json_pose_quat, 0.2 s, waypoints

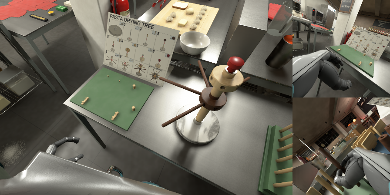R 451 -519 120, 90 43 0, 43 -90 1, 5, tips 17 32 107, 18 60 108, 6 44 74. L 202 324 61, 60 -62 -50, -71 -70 1, 54, tips 15 -12 124, 21 -81 125, 4 -81 125. Base. Camera 113 20 634, 56 16 -81, 27 -96 0
{"right": {"position": [0.451, -0.519, 0.120], "rotation": [0.154, -0.688, -0.160, -0.691], "gripper": 0.005, "thumb": [0.017, 0.032, 0.107], "index": [0.018, 0.060, 0.108], "middle": [0.006, 0.044, 0.074]}, "left": {"position": [0.202, 0.324, 0.061], "rotation": [0.196, 0.800, -0.333, 0.460], "gripper": 0.054, "thumb": [0.015, -0.012, 0.124], "index": [0.021, -0.081, 0.125], "middle": [0.004, -0.081, 0.125]}, "base": [0.000, 0.000, 0.000]}

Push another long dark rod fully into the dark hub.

{"right": {"gripper": 0.000, "thumb": [0.017, 0.034, 0.107], "index": [0.018, 0.054, 0.108], "middle": [0.006, 0.043, 0.072]}, "left": {"rotation": [0.194, 0.799, -0.335, 0.461], "thumb": [0.016, -0.012, 0.124]}}
